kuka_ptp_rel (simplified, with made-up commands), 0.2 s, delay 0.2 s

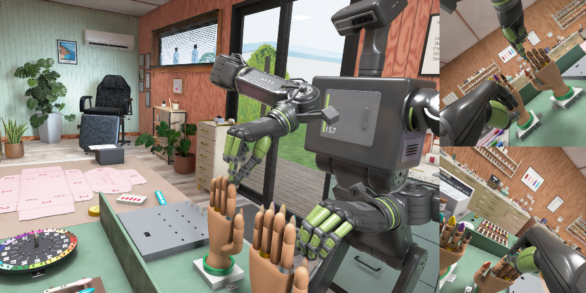R joints 103 7 -103 103 43 -92 111, 524 48 1045, 38 -1 -93, 91 -17 37, 0, tips 15 42 123, 17 52 125, 6 45 63, -10 43 56, -22 42 51. L joints 37 68 -72 134 -29 -49 93, 451 177 940, 63 -19 -75, -72 21 -66, 8, tips 15 -36 124, 21 -58 125, 4 -58 125, -12 -58 122, -28 -60 109. Torso joints 426. Camera 858 461 1218, -57 -80 -21, -82 57 6

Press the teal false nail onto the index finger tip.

R: PTP_REL {A1 0.64, A2 -0.28, A3 -1.27, A4 -0.07, A5 0.47, A6 0.86, A7 1.00}
R: SET_thumb({thumb_x 2.0, thumb_y -0.3, thumb_z 0.5})
L: PTP_REL {A1 0.24, A2 0.04, A3 0.06, A4 0.04, A5 0.43, A6 0.05, A7 -0.19}
L: GRIP(7.5)
SET_torso({t1 -1.5})
